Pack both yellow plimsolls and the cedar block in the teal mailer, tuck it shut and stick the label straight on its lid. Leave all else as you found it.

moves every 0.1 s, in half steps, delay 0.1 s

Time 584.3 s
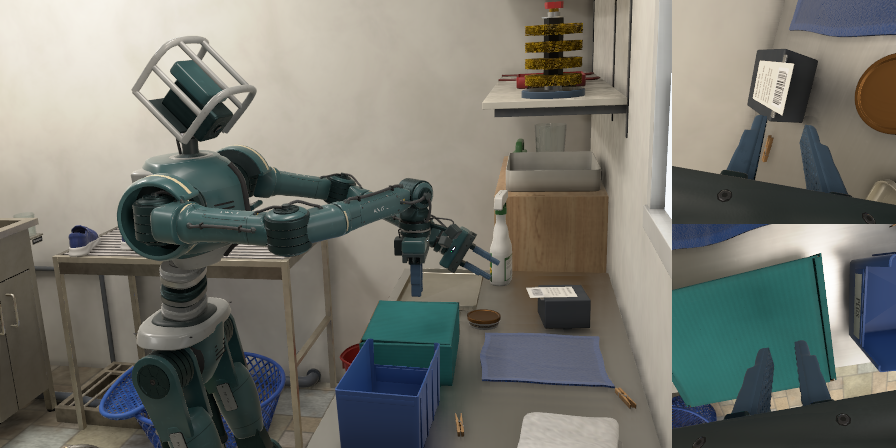C514 R539630629500600500478500402022e475582591 L597643705582549471451587505033e499600772

B527500500
R503502498500500500500 B518500500
R496496501
hold
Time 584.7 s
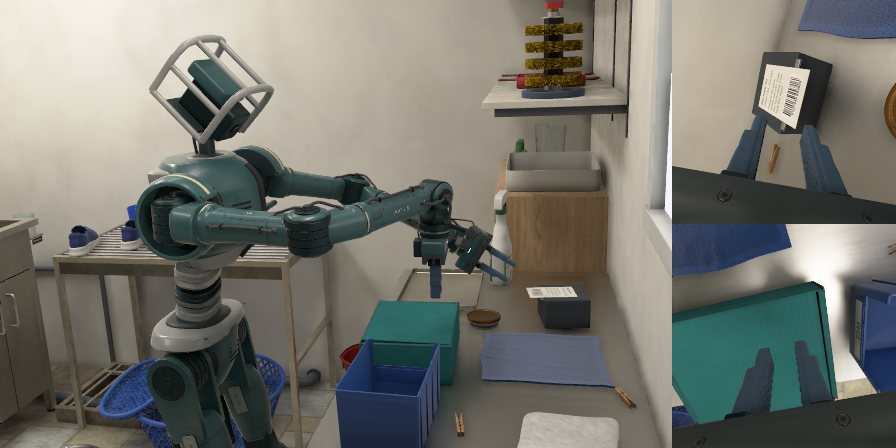C514 R549630626499600500478500402022e484582588 L607644703582549471450586505033e508600770

hold
hold
hold
hold
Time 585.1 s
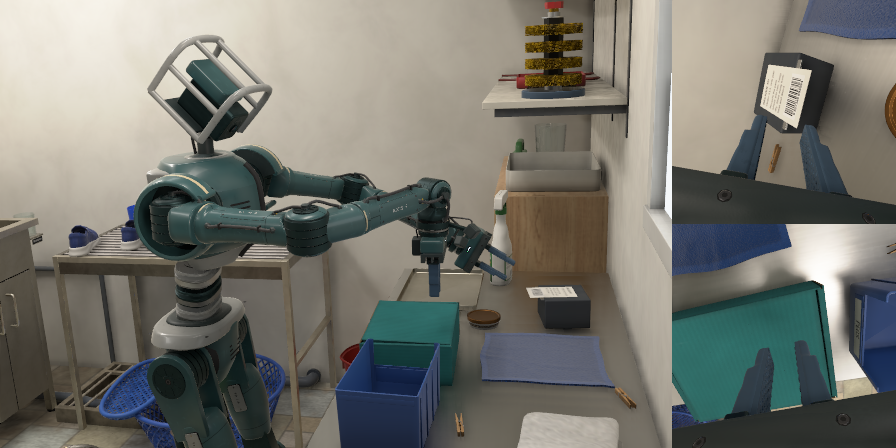C514 R548630626500600500478500402022e484582588 L606643703582549471450587505033e508600770

L506528488500502500500
L519556475500504500500
L535556470
L547534476500502500500
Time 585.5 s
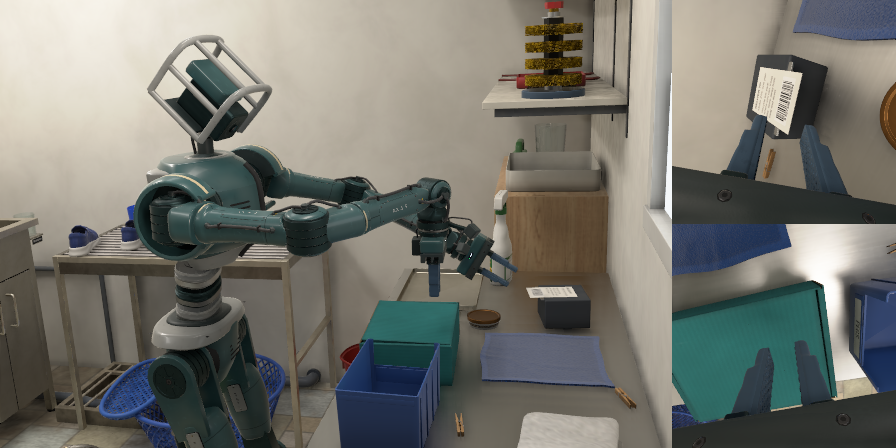C514 R548630626500600500478500402022e484582588 L608649700582549469450587506033e509603766

L542518482
L533510490500500500467
L518500494
L506494498
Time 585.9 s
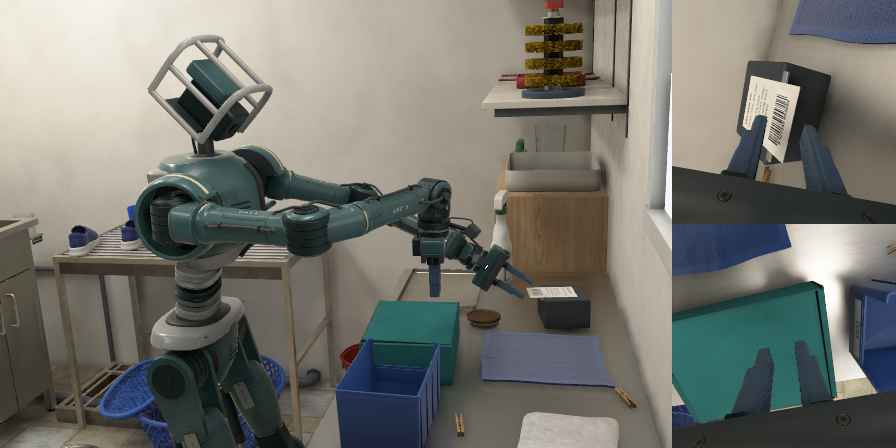C514 R548630626500600500478500402022e484582588 L616654696581549469450587506029e513604755

L500490500
L500492503
L500494500
hold
